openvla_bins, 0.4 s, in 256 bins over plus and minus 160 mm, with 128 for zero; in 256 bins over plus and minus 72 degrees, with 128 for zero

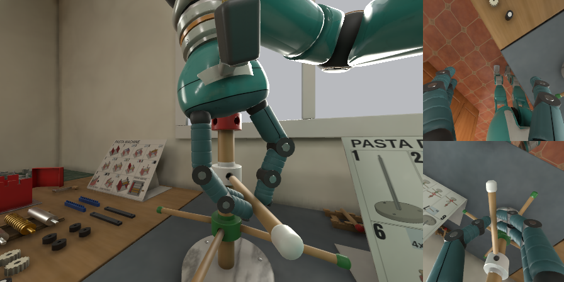R 40 56 147, 26 96 3, -96 26 -9, 8, tips 0 -12 145, 12 12 146, -12 12 146. L -311 67 87, 1 100 0, 86 0 51, 126, tips 0 75 145, 12 -74 147, -12 -74 147. Base. Head -31 0. Camera 257, 0 -100 0

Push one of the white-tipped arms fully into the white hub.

127 129 138 128 128 128 0 128 128 128 128 128 128 128 128 128 128 128 128 128 128 128 255 128 128 128 128 128 128 128 128 128 128 128 128 128 128
